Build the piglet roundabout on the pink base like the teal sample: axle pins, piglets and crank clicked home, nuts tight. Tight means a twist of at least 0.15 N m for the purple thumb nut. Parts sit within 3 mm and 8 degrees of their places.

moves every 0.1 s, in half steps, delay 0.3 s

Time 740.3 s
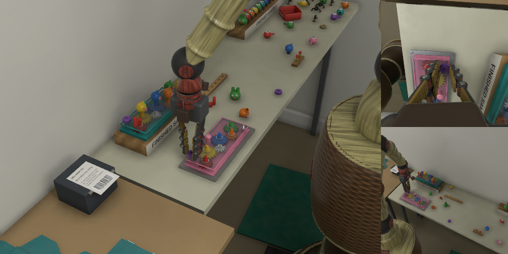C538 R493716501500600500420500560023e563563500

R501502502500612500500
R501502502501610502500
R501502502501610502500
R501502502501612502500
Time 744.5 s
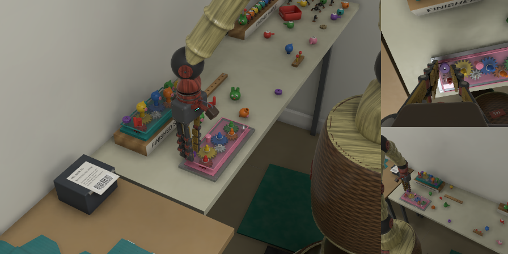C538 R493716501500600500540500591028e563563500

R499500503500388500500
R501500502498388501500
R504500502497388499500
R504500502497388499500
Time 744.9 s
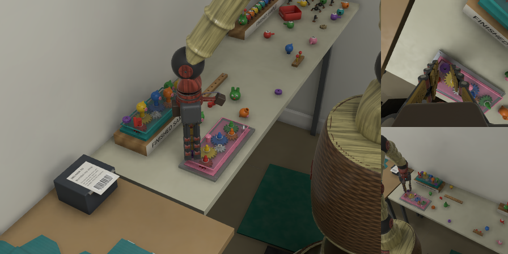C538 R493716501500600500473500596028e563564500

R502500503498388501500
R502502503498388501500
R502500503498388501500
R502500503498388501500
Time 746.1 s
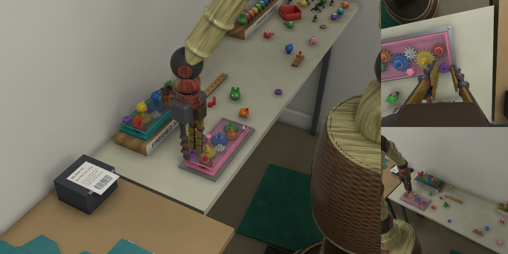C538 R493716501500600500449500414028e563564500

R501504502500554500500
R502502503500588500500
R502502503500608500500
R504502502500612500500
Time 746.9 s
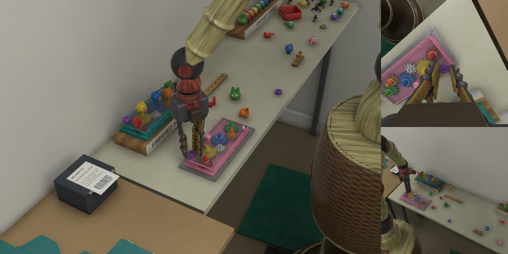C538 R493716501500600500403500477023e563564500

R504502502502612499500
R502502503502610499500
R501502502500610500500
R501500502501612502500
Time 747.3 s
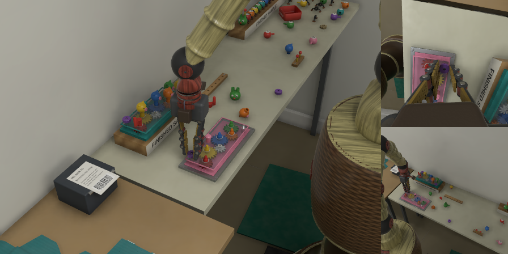C538 R493716501500600500415500553023e563564500

R501500502501612502500
R501500502500612500500
R501500502500612500500
R501500502501612502500
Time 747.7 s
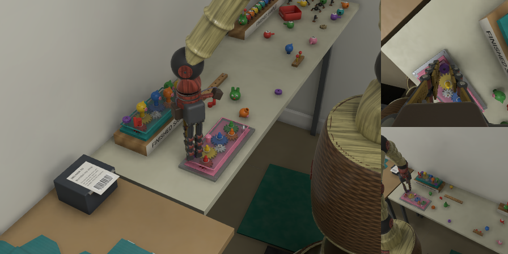C538 R493716501500600500477500597023e563564500

R501500502501610502500
R501500502501610502500
R501500502500612500500
R501500502500612500500
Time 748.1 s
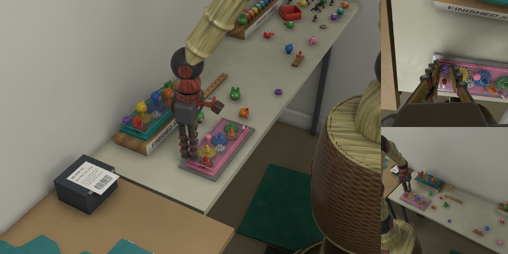C538 R493716501500600500553500585023e563564500

R501500502500612500500
R501500502500610500500
R501500502500610500500
R501500502501612502500
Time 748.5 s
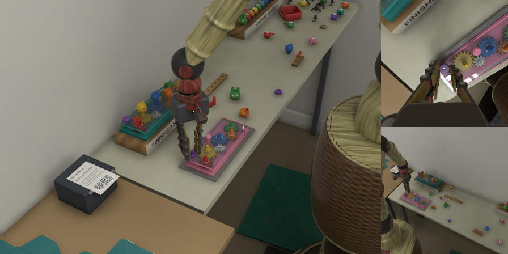C538 R493716501500600500598500522023e563564500

R501500502501612502500
R501500502500612500500
R501500502500612500500
R502500503500604500510
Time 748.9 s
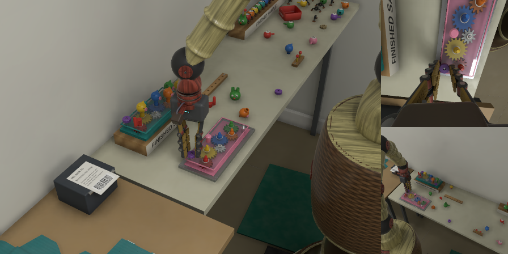C538 R493716501500600500584500446023e563564500

R502500503500568500505
hold
hold
R502500503500500500500
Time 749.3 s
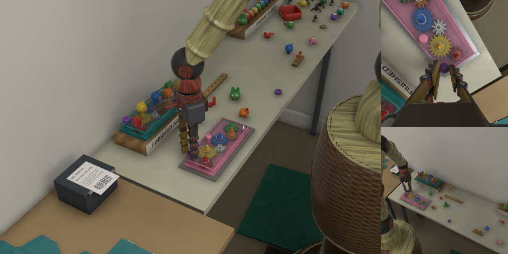C538 R493716501500600499523499403023e563564500

Re452514479
hold
hold
hold
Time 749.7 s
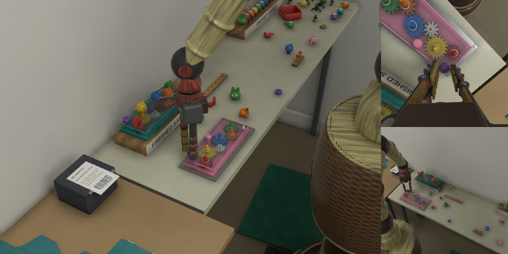C538 R493716501500600500520500402028e563564500

hold
R503500501500494500500
R501498502500482500500
R502498503498446501500
R502500503498408501500
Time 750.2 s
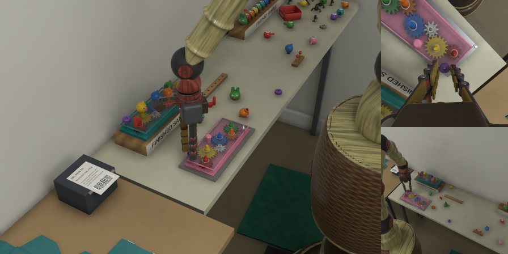C538 R493716501500600500521500402028e562563500

R504502502498388501500
R503500501498384501500
R502500503497384499500
R502500503499384498500
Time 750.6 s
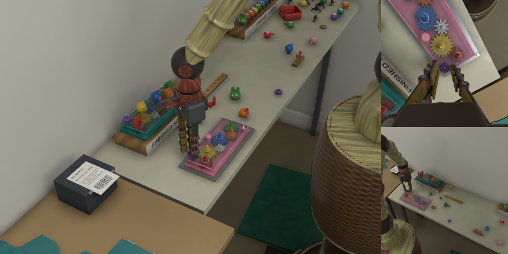C538 R493716501500600500562500421028e562563500

R502500503497384499500
R504500502498384501500
R504500502498384501500
R504500502498382501500
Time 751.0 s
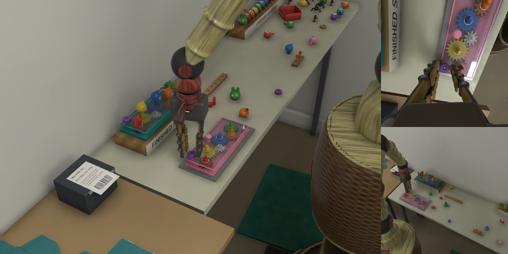C538 R493716501500600500600500491028e562563500

R501500502497382499500
R502502503499384498500
R502502503500384500500
R502500503498384501500
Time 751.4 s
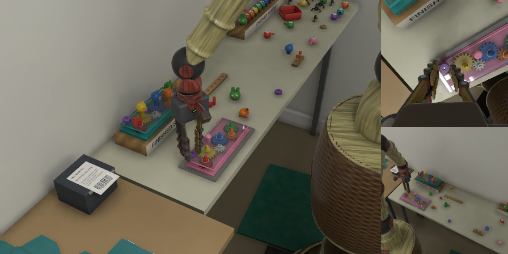C538 R493716501500600500574500568028e563563500

R502500503497384499500
R502500503497384499500
R502500503497384499500
R504500502498384501500
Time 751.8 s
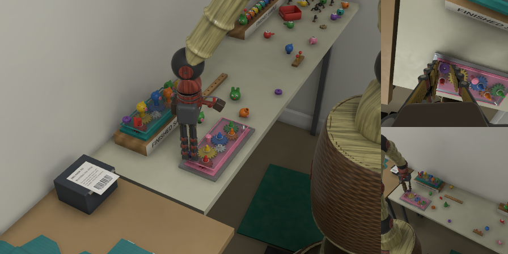C538 R493716501500600500491500600028e563563500

R504500502498382501500
R503502501498382501500
R501500502498384501500
R502500503498384501500
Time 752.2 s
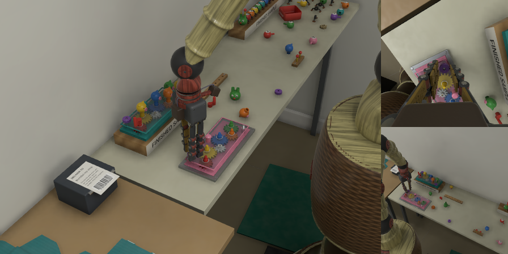C538 R493716501500600500427500569028e563563500

R502500503500384500500
R502502503500384500500
R503502501497384499500
R504500502497390499488
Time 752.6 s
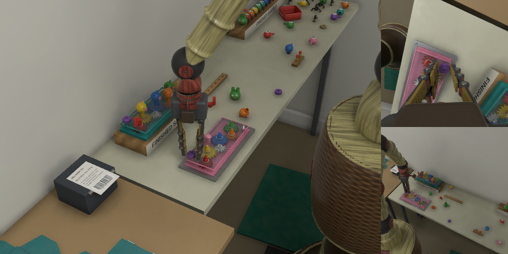C538 R493716501500600500400500493028e563563500

R502500503498430501500
hold
R504502502500504500500
R504502502500520500500
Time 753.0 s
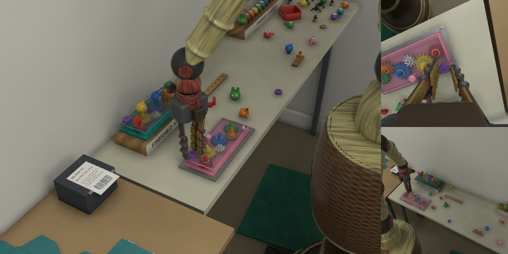C538 R493716501500600500434500425028e563563500

R504502502500556500500
R504502502500592500500
R502502503500612500500
R502502503500616500490
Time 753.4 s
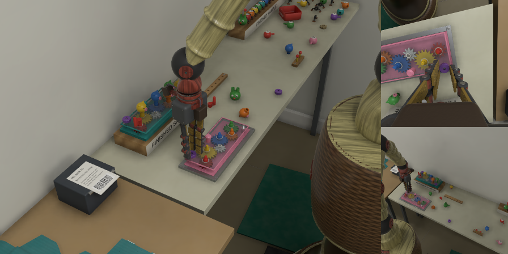C538 R493716501500600500430500429023e563563500

R502502503500616500500
R501502502500616500500
R501502502500616500500
R503502501500616500500
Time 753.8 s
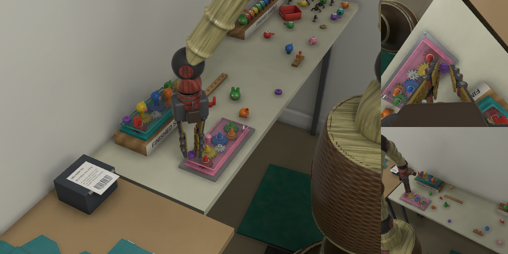C538 R493716501500600500400500499023e563563500

R501502502500616500500
R501502502500616500500
R501502502500616500500
R501502502500616500500
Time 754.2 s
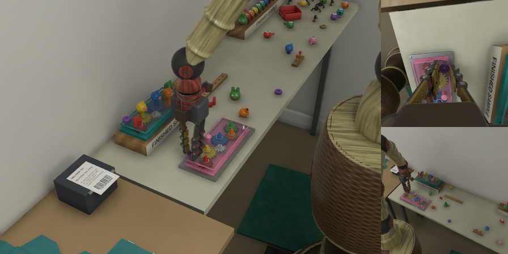C538 R493716501500600500439500579023e563563500

R501502502501616502500
R501502502501616502500
R501502502501616502500
R501502502500614500500
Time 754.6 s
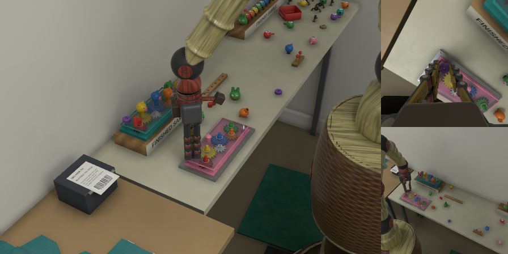C538 R493716501501600500506500600023e562564500

R501502502500606500500
R501502502500596500500
R501500502501590502500
R501500502501590502500
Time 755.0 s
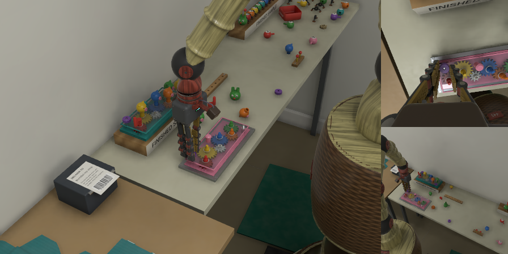C538 R493716501500600500576500564023e562564500

R501500502500590500500
R501500502500590500500
R502500503500590500500
R504500502501584502500
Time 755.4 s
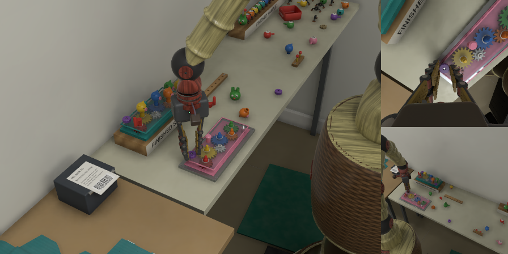C538 R493716501500600500600500506023e562564500

R504500502501554502500
R501500502500522500500
hold
hold
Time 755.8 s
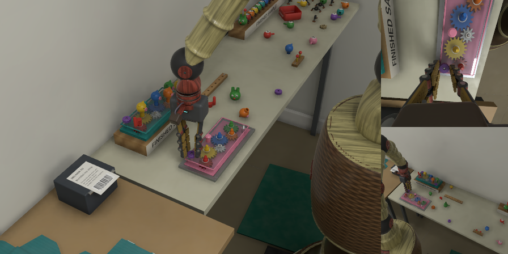C538 R493716501500600500586500449024e563564500

R502500503498514501500
R502500503498524501500
R502500503498520501500
hold
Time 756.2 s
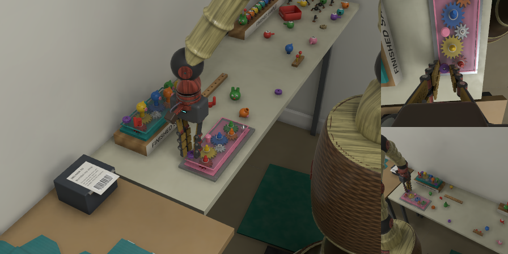C538 R493716501501600500583500445023e562564500

hold
R503500501500502500510
R503500501500502500506
hold
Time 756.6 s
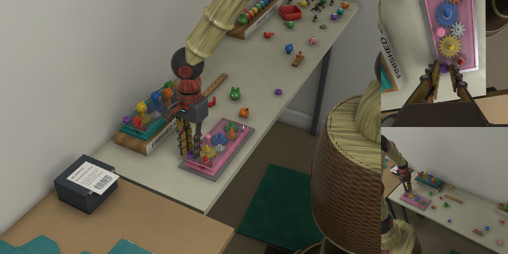C538 R493716501500600500577500436023e563564500

hold
hold
hold
hold
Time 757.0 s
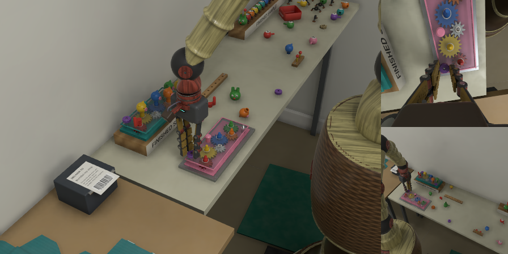C538 R493716501500600500577500436023e563564500

R503502505
hold
hold
hold
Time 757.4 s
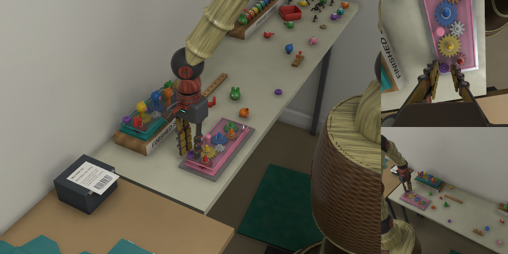C538 R493716501500600500576500435029e563564500

R501494502
R505484504500498500500
R515470516500488500500
R529462533498476501509
R548464557498456501500
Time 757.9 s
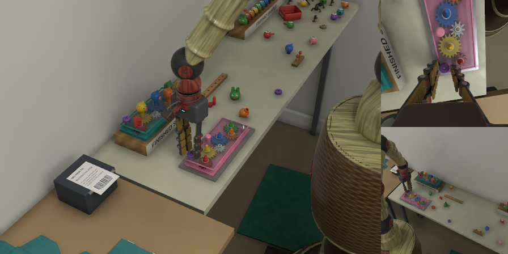C538 R493715501500600500577500436029e563563500

R565474577497440499500
R575486587499430498500
R576494589499428498500
R577500591500426500500
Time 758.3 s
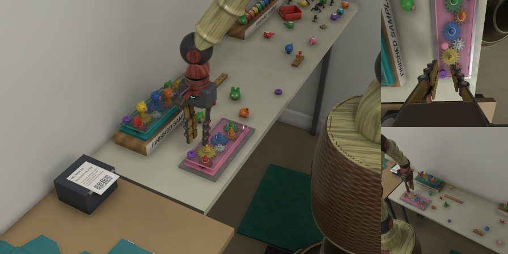C538 R501708511500600500591500460029e573557504

R578502592500426500500
R580506591500426500500
R579508589501428497500
R579512589501428497500
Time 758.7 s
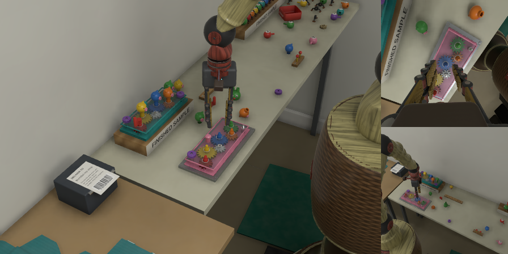C538 R517707529499600499599501510038e582554512

R578512592501426497500
R578514592500426500500
R578516592500426500500
R579518589500428500500
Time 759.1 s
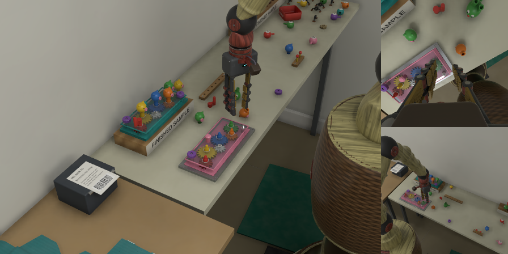C538 R532708547499600499582501558038e588554519

R577518591502428499500
R577520591502426499500
R577524591501426497500
R575528587501430497500
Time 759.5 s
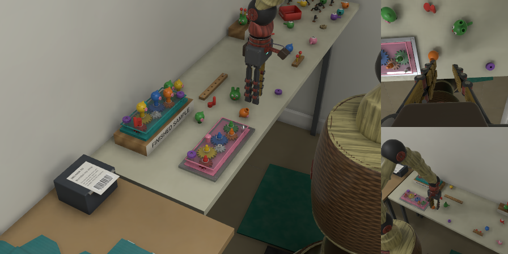C538 R548711565499600499543501590038e593555529

R570528583502434499500
R556530566502448499500
R540528546502462499500
R520520523501480497500
